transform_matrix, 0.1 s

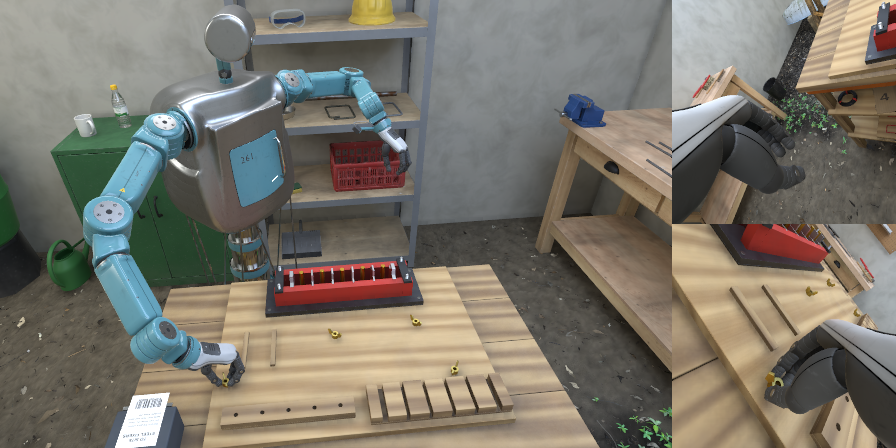R 447 -490 884, 0 -1 -100, 51 86 -1, 10, tips 15 32 125, 21 58 125, 4 56 126. L 421 331 1056, 0 0 -100, -100 0 0, 23, tips 15 -28 124, 22 -66 125, 5 -66 125. Base. Camera 1027 -831 1716, -49 67 -56, 82 58 -3
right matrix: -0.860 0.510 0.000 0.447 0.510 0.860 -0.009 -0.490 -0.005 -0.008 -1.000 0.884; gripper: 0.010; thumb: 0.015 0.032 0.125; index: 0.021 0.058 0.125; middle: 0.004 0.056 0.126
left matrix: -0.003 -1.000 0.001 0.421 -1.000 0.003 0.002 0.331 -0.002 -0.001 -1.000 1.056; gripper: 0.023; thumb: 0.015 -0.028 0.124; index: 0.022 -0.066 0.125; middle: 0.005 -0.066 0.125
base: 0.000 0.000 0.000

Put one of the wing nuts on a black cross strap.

right matrix: -0.861 0.509 0.000 0.448 0.509 0.861 -0.009 -0.490 -0.004 -0.008 -1.000 0.888; gripper: 0.000; thumb: 0.015 0.039 0.123; index: 0.021 0.056 0.125; middle: 0.004 0.054 0.125
left gripper: 0.024; thumb: 0.015 -0.028 0.125; middle: 0.005 -0.067 0.125
